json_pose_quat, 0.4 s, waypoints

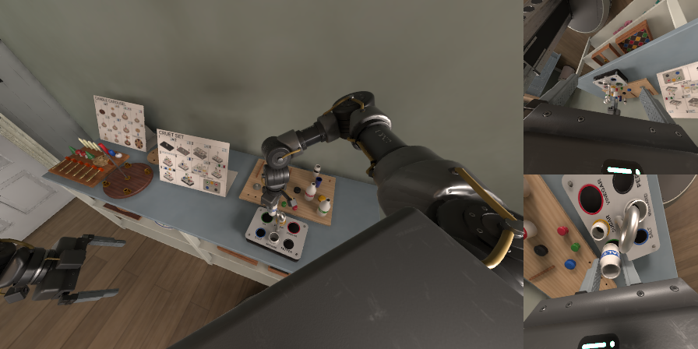R 433 -244 172, 1 0 -100, -48 88 -1, 34. L 389 249 319, -7 -57 -82, 99 -13 0, 110. Base. Camera 119 -35 815, 58 -29 -76, -45 -89 0
{"right": {"position": [0.433, -0.244, 0.172], "rotation": [0.003, -0.246, 0.969, -0.003], "gripper": 0.034}, "left": {"position": [0.389, 0.249, 0.319], "rotation": [0.200, 0.717, 0.629, -0.226], "gripper": 0.110}, "base": [0.000, 0.000, 0.000]}

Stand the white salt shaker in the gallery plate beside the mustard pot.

{"right": {"position": [0.401, -0.178, 0.142], "rotation": [0.001, -0.340, 0.941, 0.000], "gripper": 0.000}, "left": {"rotation": [0.200, 0.717, 0.628, -0.226]}}
